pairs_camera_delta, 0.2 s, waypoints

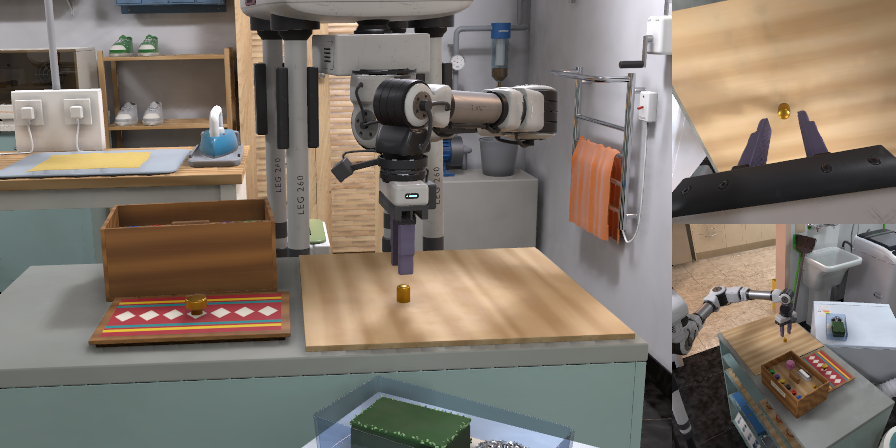R 94 53 1176, 1 97 24, -14 -23 96, 36. Base. Camera 390, -2 -97 -23

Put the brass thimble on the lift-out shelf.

position x=+2 y=+8 z=+2 | base forward=+0 left=+0 turn_left=+0.0
